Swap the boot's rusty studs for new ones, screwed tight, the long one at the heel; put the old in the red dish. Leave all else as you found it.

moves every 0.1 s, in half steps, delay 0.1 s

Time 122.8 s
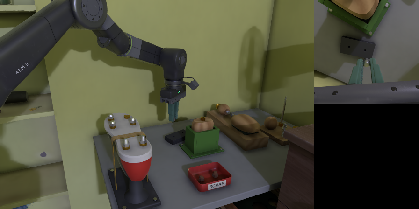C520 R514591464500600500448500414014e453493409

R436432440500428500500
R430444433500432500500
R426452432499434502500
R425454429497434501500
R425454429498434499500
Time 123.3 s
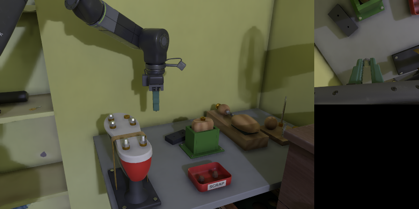C520 R496574448500600501510501401014e440467396

R426454432500436500500
R428456432499436502500
R431462436499438502500
R448482451500452500500
R469504470500468500500
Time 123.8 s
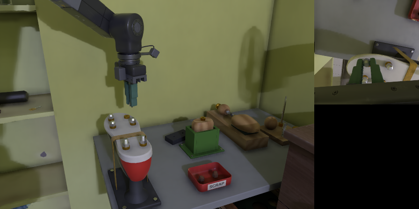C520 R478564430500600501563500423014e426449380

R486510488
R495504496499496502500
hold
hold
hold
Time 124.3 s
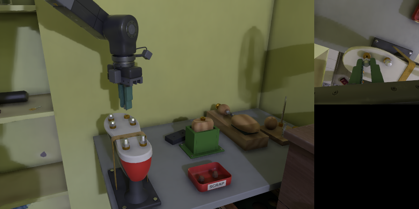C520 R475565427500600500571501429014e424448377

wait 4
R499506497
R499514497
R501518498
R501518498
R499516497
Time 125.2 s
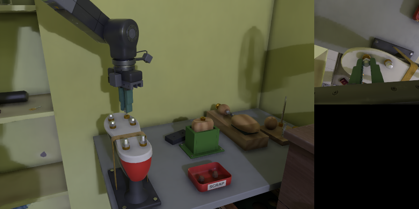C520 R475568427499600500571500429014e425449379

R498514499
R498508499
hold
hold
R499502497500522500500
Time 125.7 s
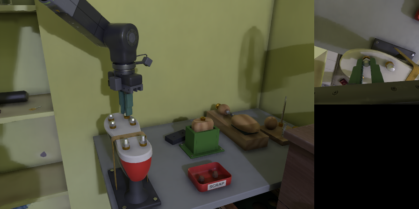C520 R475571427500600500571500429014e426449380

R499502497500548500500
R499502497500578500500
R499500497498600499500
R499500497498610499500
R499500497498612499500
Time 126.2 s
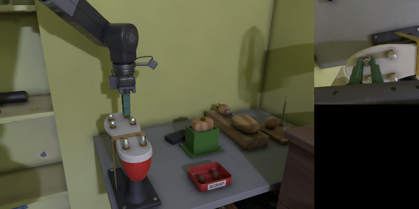C520 R475571427500600500516500401014e426449380

R499500497500612500500
R500500496500612500500
R500500496498612499500
R500500496498612499500
R500500496500612500500
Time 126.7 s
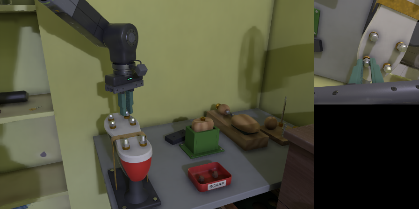C520 R475571428500600500423500436014e426449380

R500500496500612500500
R500500496499612502500
R500500496499612502500
R500500496500612500500
R500500496498612499500
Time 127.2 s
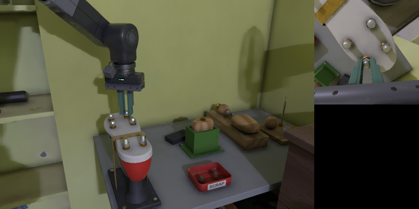C520 R475571428500600500406500534014e426449380

R500500496497612501500
R499500497500612500500
R499500497500612500500
R499500497500612500500
R499500497500612500500
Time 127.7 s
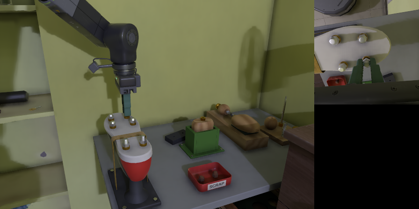C520 R475571428500600500481500598014e426450380

R499500497500612500500
R499500497500612500500
R499500497500612500500
R499500497500612500500
R499500497500612500500
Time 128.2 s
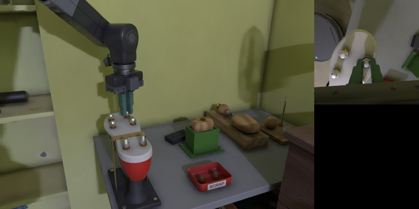C520 R475571427500600500575500566014e426450380

R499500497500612500500
R499500497500610500500
R499500497500594500500
R499500497500572500511
R499498497500540500500
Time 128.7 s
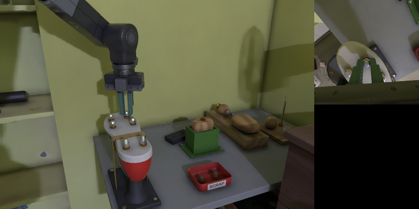C520 R475571427500600500597500478014e426449380

hold
hold
hold
hold
R500500500500492500500
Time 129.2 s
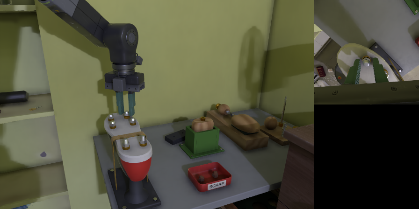C520 R475571427500600500594500467025e426449380

R500500500500454500500
R498498499500412500500
R498498499500392500500
R499498497500390500500
R499500497500388500500
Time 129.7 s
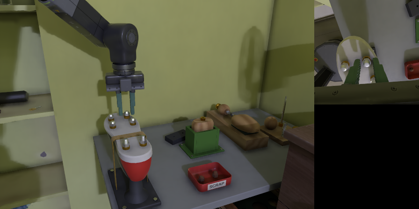C520 R475571427500600500596500530025e426450380

R498498499500388500500
R498498499500388500500
R501500498500388500500
R501500498499388502500
R498498499499388502500
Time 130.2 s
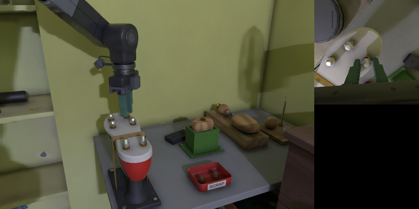C520 R475571427500600500523500597025e426450380

R498498499502388501500
R499498497502388501500
R499498497500388500500
R498498499500388500500
R498500499500388500500
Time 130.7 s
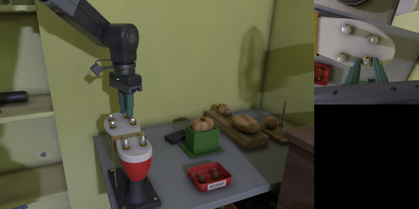C520 R475571427500600500428500569025e426450380

R500500500500390500500
R500498500500390500500
R499498497500388500500
R499498497502388501500
R498498499502388501500
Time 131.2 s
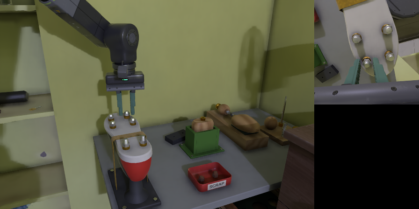C520 R475571427500600499404500473025e426450380

R498498499501388498500
R499500497501388498500
R499500497500388500500
R501500498500392500500
R498498499500406500500
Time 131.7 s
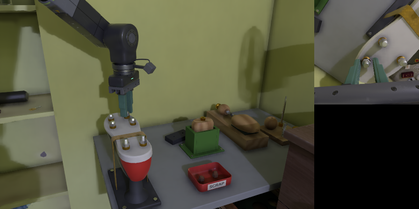C520 R475571427500600500474500404025e426450380

R498498499500426500500
R498498499500458500500
hold
R499498497500498500500
R499498497500500500481
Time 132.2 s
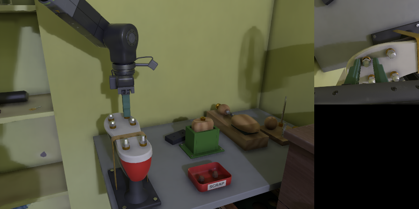C520 R475571427500600500518500402025e426450380

hold
hold
hold
hold
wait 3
R499500497500546500500
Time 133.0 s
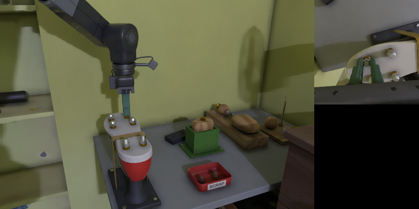C520 R475571427500600500518500402014e426450380

R499500497500592500500
R499500497500610500500
R499500497500612500500
R499500497500612500500
R499500497500612500500
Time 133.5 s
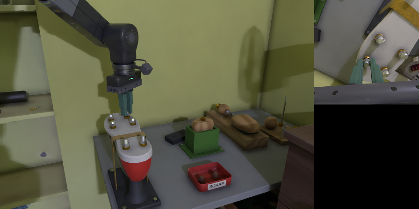C520 R475571428500600500438500421014e426450380

R499500497500612500500
R499500497500612500500
R499500497500612500500
R499500497500612500500
R499500497500612500500
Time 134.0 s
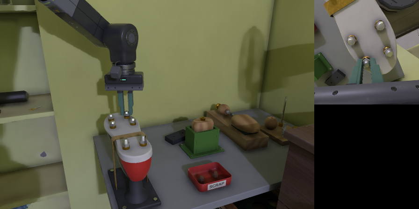C520 R475571428500600500401500513014e426449380

R499500497499612502500
R499500497499612502500
R499500497500612500500
R499500497500612500500
R499500497500612500500
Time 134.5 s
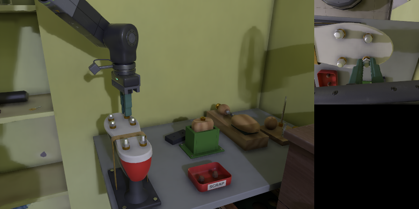C520 R475571428500600500461500592014e426450380

R499500497500612500500
R499500497500612500500
R499500497500612500500
R499500497500612500500
R499500497500612500500
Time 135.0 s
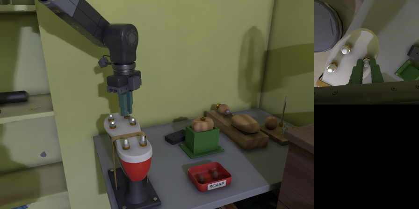C520 R475571427500600500560500580014e426450380

R499500497500610500500
R499500497500612500500
R499500497500610500500
R499500497500594500500
R499500497500572500511
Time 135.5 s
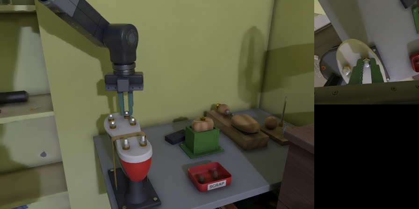C520 R475571427500600500600500492014e426450380

R499500497500542500500
hold
hold
hold
R500498500500500500500
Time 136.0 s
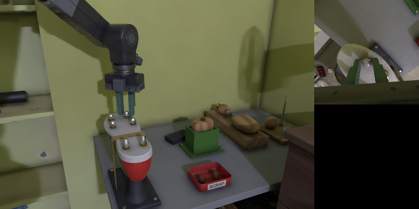C520 R475571427500600500594500467025e426450380

R500498500500492500500
R498498499500454500500
R499498497500412500500
R499498497500392500500
R500498500500390500500
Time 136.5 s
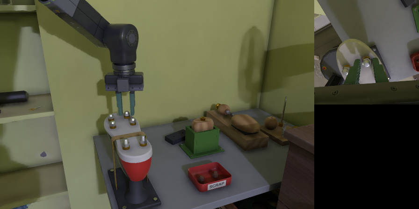C520 R475571427500600500600500509025e426450380

R498498499500388500500
R498498499500388500500
R499498497500388500500
R501500498500388500500
R499500497500388500500
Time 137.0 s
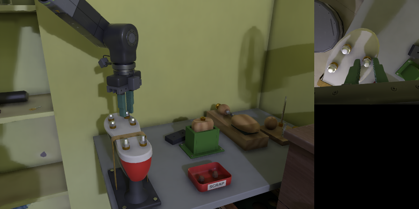C520 R475571427500600500543500590025e426450380

R498498499500388500500
R498498499500388500500
R498498499500388500500
R499500497499388502500
R499500497499388502500
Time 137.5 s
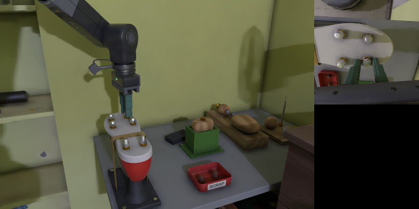C520 R475571427500600500444500583025e426450380

R501500498500388500500
R500498500502388501500
R498498499502388501500
R498498499500390500500
R498498499501390498500
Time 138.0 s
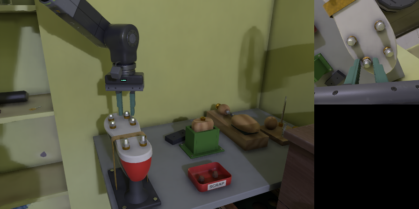C520 R475571427500600500400500493025e426450380

R498498499500388500500
R499498497500388500500
R501500498500388500500
R501498498500388500500
R498498499500390500500
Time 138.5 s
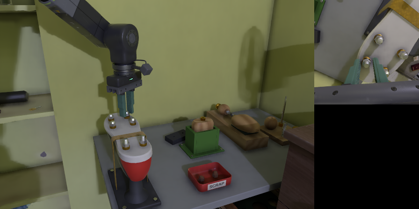C520 R475571427500600500455500411025e426450380

R498498499502406501500
R499500497502426501500
R499498497500458500500
R498498499
hold
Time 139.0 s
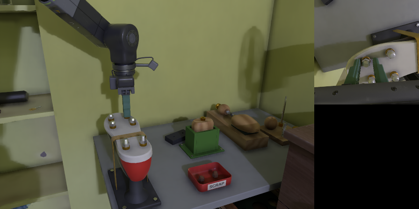C520 R475571427500600500518500402025e426450380

R499500497500500500481
hold
hold
hold
hold
R499498497
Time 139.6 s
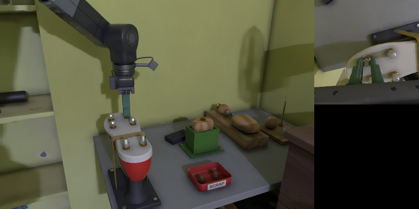C520 R475571427500600500518500402015e426450380

hold
hold
R499498497501546498500
R499498497501592498500
R499498497500612500500
R499498497500612500500
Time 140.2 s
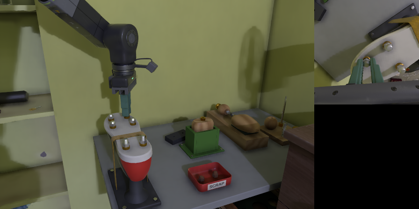C520 R475571428500600500475500403014e426450380

R499498497500612500500
R499498497500612500500
R499498497500612500500
R499498497500612500500
R499498497500612500500
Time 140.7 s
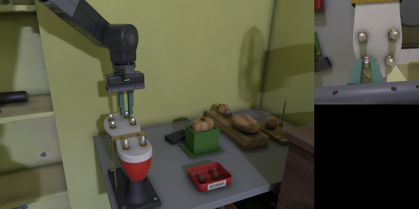C520 R475571428500600500404500472014e426450380

R499498497500612500500
R499498497500612500500
R499498497500612500500
R499498497500612500500
R499498497500612500500
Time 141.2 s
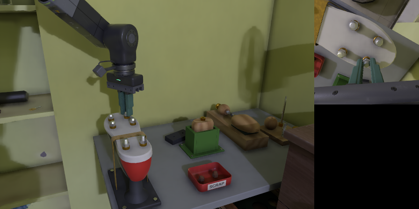C520 R475571428500600500427500569014e426450380

R499498497500612500500
R499498497500612500500
R499498497500612500500
R499498497500612500500
R499498497500610500500
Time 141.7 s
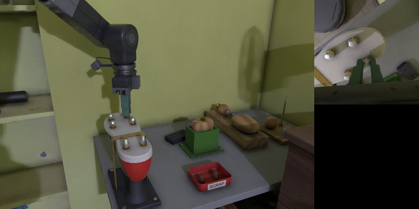C520 R475571428500600500522500598014e426450380

R499498497500612500500
R499498497500612500500
R499498497500612500500
R499498497500612500500
R499498497500608500500
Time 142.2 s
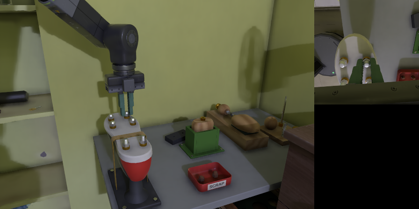C520 R475571427500600500595500531014e426450380

R499498497500594500500
R499498497500574500511
R499498497500542500500
hold
R499498497500502500500
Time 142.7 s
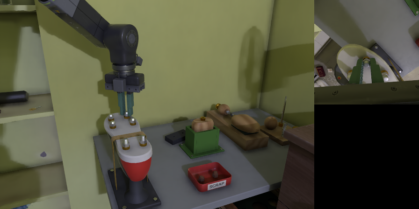C520 R475571427500600500594500467014e426450380

hold
hold
R500500500500492500500
R500500500500454500500
R498498499500412500500
